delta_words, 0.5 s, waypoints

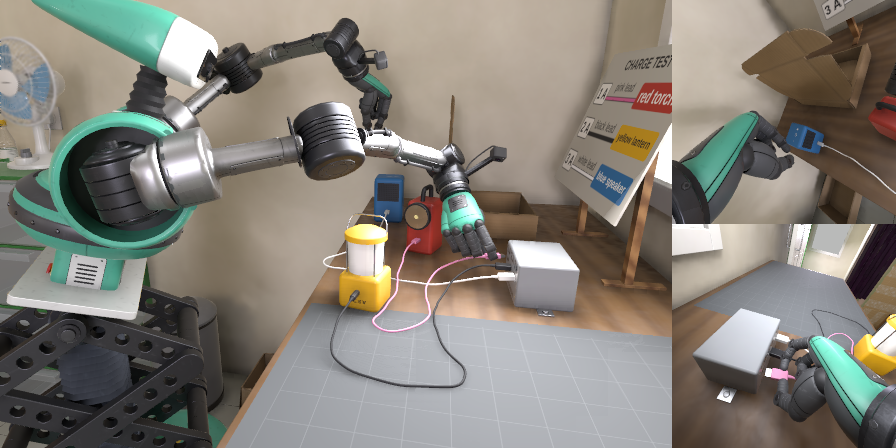R 279 312 783, 40 90 -18, -29 -7 -96, 3, tips 17 33 106, 24 58 108, 7 45 63, -10 44 56, -22 42 51. L 83 100 1075, -9 98 18, -77 4 -64, 0, tips 15 -38 124, 17 -57 125, 6 -43 74, -10 -40 66, -22 -39 59. Base. Camera 351, 0 29 96, 100 1 0

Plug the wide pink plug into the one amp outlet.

R right 1 down 1 away 1 tipaway 4 cw 8 tipleft 2 close 3t503511494i498488492m500500500r500500500l500500499 L left 1 up 1 tipright 1 open 1t500500500i500500500m500500499r500500500l500500500 B500500501
